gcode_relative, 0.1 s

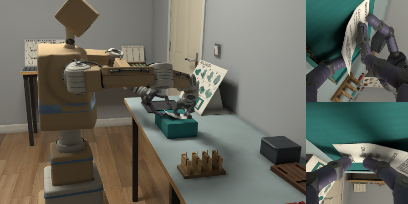R 556 -14 90, 16 71 -69, -98 21 0, 14, tips 0 -15 146, 0 16 147. L 481 0 115, 64 -61 -47, 57 -4 82, 22, tips 0 18 146, 0 -21 146. Base. Camera -87 -1418 589, 31 91 -27, 95 -32 2

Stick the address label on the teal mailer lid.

T1 G91 G1 X0.0 Y0.0 Z-0.4 A0.0 B0.0 C0.0 S15.0
T2 G91 G1 X0.7 Y0.0 Z0.8 A0.0 B0.0 C0.0 S35.7
T2 M100 (index) 0.0 -1.2 -0.2
